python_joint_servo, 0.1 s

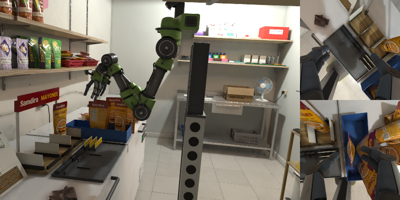R joints 5 19 113 44 -108 100, 603 -193 1191, 38 0 -93, 0 -100 0, 52, tips 0 -35 146, 12 34 147, -12 34 146. L joints 1 12 138 16 -107 136, 510 237 1252, 26 27 -93, 71 -70 -1, 102, tips 0 61 145, 12 -59 147, -12 -59 147. Torso joints 798. Base. Camera 14 1545 1477, 11 -98 -17, -99 -12 6
right.servo_j([0.094, 0.331, 1.973, 0.775, -1.882, 1.744])
right.gripper.move(0.052)
right.move_thumb(0.000, -0.035, 0.146)
right.move_index(0.012, 0.034, 0.147)
right.move_middle(-0.012, 0.034, 0.146)
left.servo_j([0.019, 0.213, 2.411, 0.272, -1.873, 2.382])
left.gripper.move(0.102)
left.move_thumb(0.000, 0.061, 0.145)
left.move_index(0.012, -0.059, 0.147)
left.move_middle(-0.012, -0.059, 0.147)
torso.move(0.798)
base.move(0.000, 0.000, 0.000)

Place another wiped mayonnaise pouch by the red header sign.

right.servo_j([0.103, 0.276, 1.930, 0.764, -1.822, 1.664])
right.gripper.move(0.043)
right.move_thumb(0.000, -0.031, 0.146)
right.move_index(0.012, 0.030, 0.147)
right.move_middle(-0.012, 0.030, 0.146)
left.gripper.move(0.103)
left.move_index(0.012, -0.060, 0.147)
